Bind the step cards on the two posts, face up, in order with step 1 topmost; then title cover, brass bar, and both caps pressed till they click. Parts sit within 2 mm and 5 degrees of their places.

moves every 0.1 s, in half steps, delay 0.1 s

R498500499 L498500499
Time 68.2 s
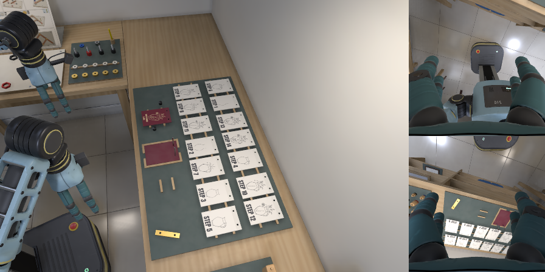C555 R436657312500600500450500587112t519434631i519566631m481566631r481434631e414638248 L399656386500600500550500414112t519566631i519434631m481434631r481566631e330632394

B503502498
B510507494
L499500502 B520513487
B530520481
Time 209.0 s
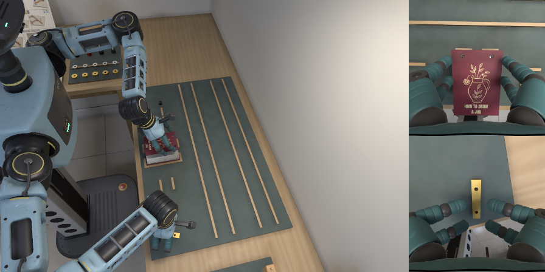C555 R485722305500600500488500401025t519480609i519521609m481520609r481480609e430652253 L479708384538592510524501403074t519545631i519455631m481452631r481548631e444641452

R498530502500502500500 L496510501m500515500
R500542502 L496514501r500485500
R500544502 L498518502m500516500
R498540502 L498524502r500484500
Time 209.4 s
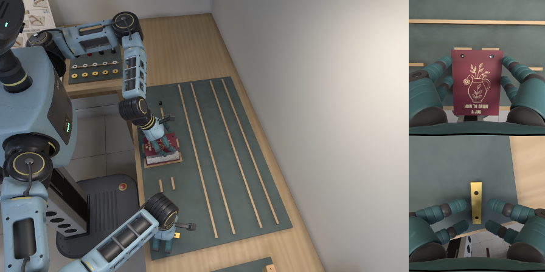C555 R485727305500600500487500401025t519480609i519521609m481520609r481480609e431653254 L479710384538592509523500403074t519545631i519455631m481452631r481548631e444641452

R498530502 L498526502
R498518502 L498520502500500500500m500517500r500483500
hold
Lm500518500r500482500
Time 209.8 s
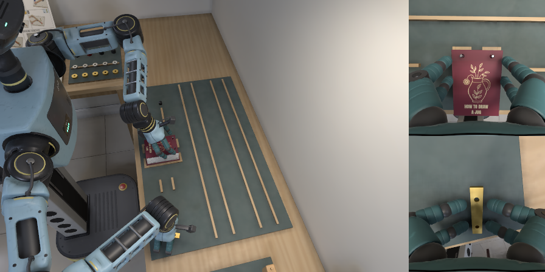C555 R485731305500600500487500401025t519480609i519521609m481520609r481480609e432654254 L479714384538592509523500403074t519545631i519455631m481452631r481548631e445643452

Lr500482499
Rm500500501 Lm500519499r500481499
Rr500499501 L498500502
R498502500t500505501i500496501m500496501r500504501 Lt500513500i500488500m500506503r500494503
R498498500 Lt500518500i500481500m500497504r500503504
Rt500505500i500495500m500496500r500505500 Lt500516500i500483500m500494504r500506504
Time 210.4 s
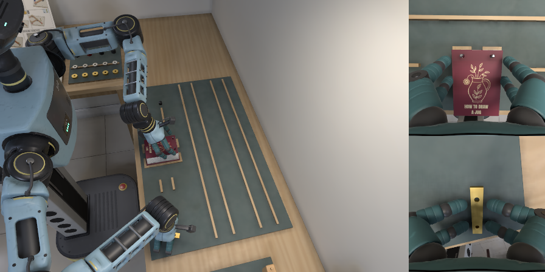C555 R485731305500600500487500401021t519482609i519519609m481519609r481481609e432654254 L479714384538592509523500403085t519551631i519450632m481452632r481548632e445644452

R498498500t500505500i500495500m500495500r500505500 Lm500492502r500508502
Rt500505500i500495500m500495500r500505500 Lm500489499r500511499
Rt500505500i500495500m500495500r500505500 Lt500501500m500490497r500510497
Rt500501499i500498499m500498499r500502499 Lm500492497r500508497
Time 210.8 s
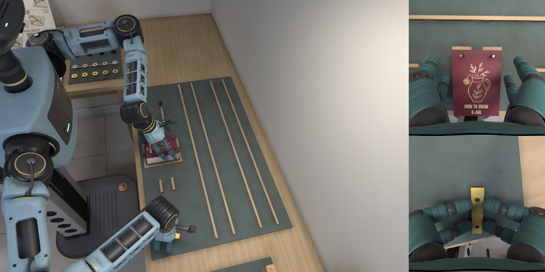C555 R485731305500600500487500401011t519487609i519515609m481514609r481486609e432654254 L479714384538592509523500403111t519563631i519436631m481443634r481557634e445644452

Rt500502498i500496497m500497497r500504497
hold
Lm500499499
Rt500501499m500498499r500502499
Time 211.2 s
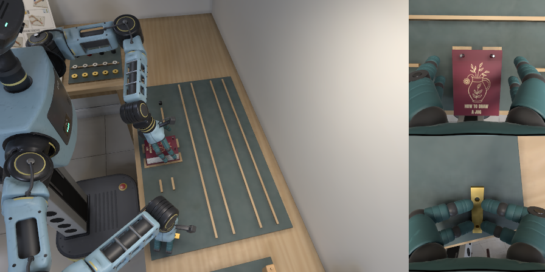C555 R485731305500600500487500401008t519488608i519513608m481513608r481488608e432654254 L479714384538592509523500403112t519564631i519436631m481437632r481563632e445644452

hold
Rt500502500i500498500m500498500r500502500
hold
L498496500t500494500i500505500m500506500r500495500
Rt500502499i500497499m500497499r500503499 L498478502500504500500t500488500i500511500m500512500r500489500
Ri500496498m500496498 L497458506500508500500t500488500i500511500m500512500
Rt500503499i500495498m500495498r500504498 L488440524500514500500t500489500i500511500m500511500r500490500
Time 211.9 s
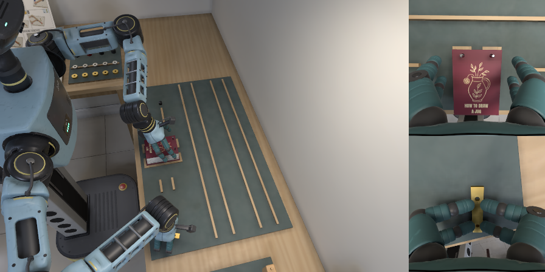C555 R485731305500600500487500401006t519490608i519512608m481512608r481489608e432654254 L479714384538592509523500403102t519558631i519440632m481441631r481560632e445643452

L478434545500518502500t500489500i500510500m500511500r500490500
R498502502t500504498i500494497m500494497r500505497 L465450575500520502500t500489500i500510500m500511500r500490500
Rt500504497i500493496m500493496r500506496 L457472596500522502500t500489500i500510500m500511500r500490500
L451492605500522502500t500489500i500510500m500511500r500490500
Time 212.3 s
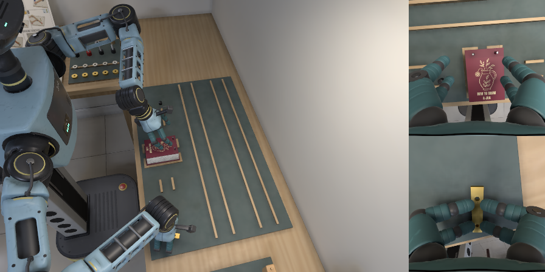C555 R485731305500600500487500401006t519489608i519512608m481512608r481489608e432654254 L476704390538592505514500401075t519544631i519453632m481455631r481548632e440638461

Rt500505497i500492495m500492495r500507495 L452500603502522502500t500488500i500510500m500511500r500490500
L457502584502518502500t500488500i500511500m500512500r500489500
Rt500506496i500491494m500491494r500509494 L466502565502514502500t500488500i500511500m500512500r500489500
L479502539t500494499i500512499m500512499r500488499
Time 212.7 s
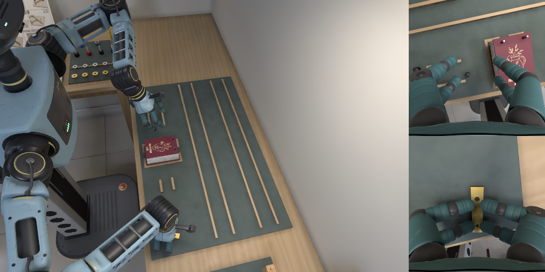C555 R485731305500600500487500401006t519490608i519512608m481512608r481489608e432654254 L469703407538592500501500400051t519530631i519464632m481467631r481536632e428638479

Ri500490493m500490493r500510493 Lt500494499i500512499m500506499r500488499
Li500506500m500506500r500494500
Rt500507495i500489492m500489492r500511492 Lt500497500i500505500m500503500r500495500
Lt500498500i500504499m500505499r500495499
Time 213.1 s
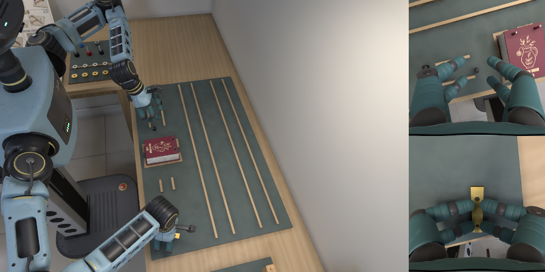C555 R485731305500600500487500401006t519490608i519512608m481512608r481489608e432654254 L466703411537593499497500400030t519522631i519476631m481477631r481524631e423639484

Rt500508494i500487491m500487491r500512491 Lt500491497i500515495m500515495r500485495
R498492502500502500500 L497500506t500496499i500507498m500507498r500493498
R498476502500504500500i500486490m500486490r500513490 L496500513t500502501i500499501m500497501r500502501
R498452510500514500500t500509493i500486489m500486489r500513489 L494500521
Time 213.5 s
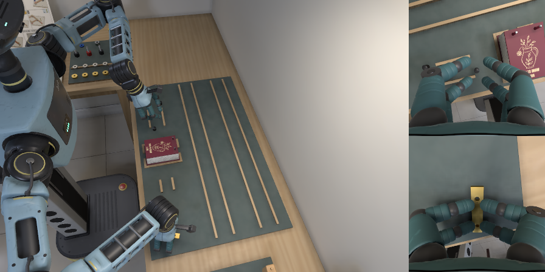C555 R485731305500600500487500401006t519490608i519512608m481512608r481489608e432654254 L466703412537593499498500400014t519516629i519486629m481487628r481514629e423639484

R495430528500528500500 L492498525500502500500i500494502
R494428556500540500500 L491498527m500497501
R493442588500546500500e555508524 L492500525r500501500
R493458610500546500500 L494500525
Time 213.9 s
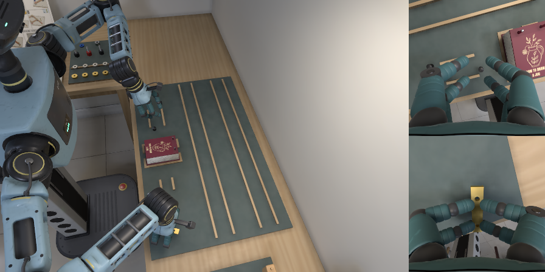C555 R485721309500600500474500403006t519490608i519512609m481512608r481489608e433653254 L465703415537593499497500400025t519521631i519480631m481480631r481520631e420639487

R491468622500546500500 L494500525
R490472626500546500500 L491500527
R490472628500548500500 L492500525
R490474628502548500500 L493500519
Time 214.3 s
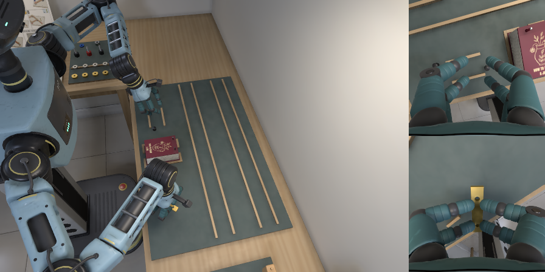C555 R484715328500600500449500414006t519490608i519512609m481512608r481489608e446656262 L465703419537593499497500400025t519521631i519479631m481479631r481521631e416640490

R490476628502548500500
R490482628502548500500
R490488628502548500500 L498498502
R490494628500548498500e566508613
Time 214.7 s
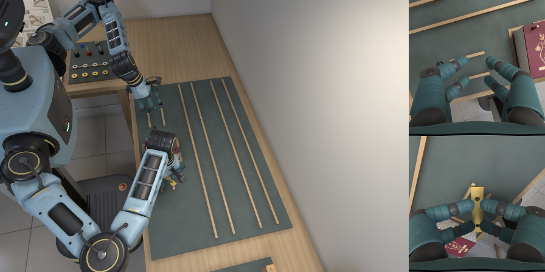C555 R483711350500600500427500431006t519490608i519512609m481512608r481489608e461660276 L464703422537593499497500400025t519521631i519479631m481479631r481521631e413640491

R490496628500548498500e555508615
R490498626500548498500
R491498622502546500500
R492504604502542498500
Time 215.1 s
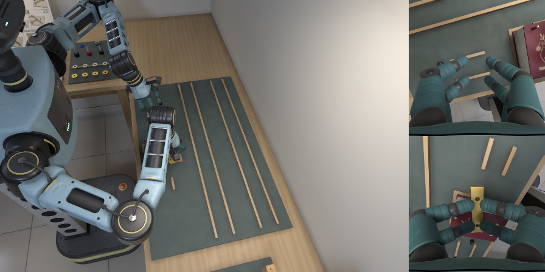C555 R481711371500600499411500454006t519490608i519512609m481512608r481489608e471662296 L464703422537593499497500400025t519521631i519479631m481479631r481521631e413640492

R495514576502536498500
R496518544502526498500
hold
hold
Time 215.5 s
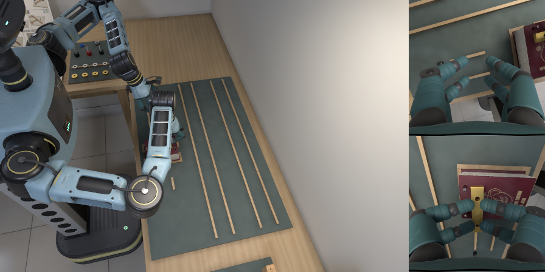C555 R481712386500600499403500475006t519490608i519512609m481512608r481489608e474663310 L464703422537593499497500400025t519521631i519479631m481479631r481521631e413640492

hold
hold
hold
hold
Rt500509494i500486487m500486487r500513490 L498500498
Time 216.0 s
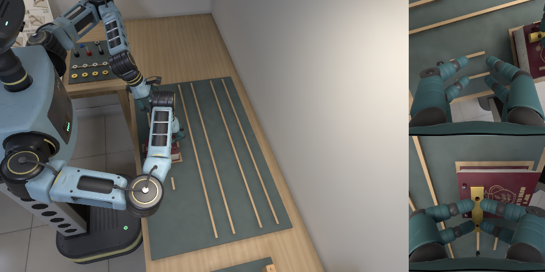C555 R481713387500600500403500477006t519490608i519512609m481512608r481489608e474664311 L464703422537593499497500400025t519521631i519479631m481479631r481521631e413640492

R499500496 L499500496
hold
hold
hold
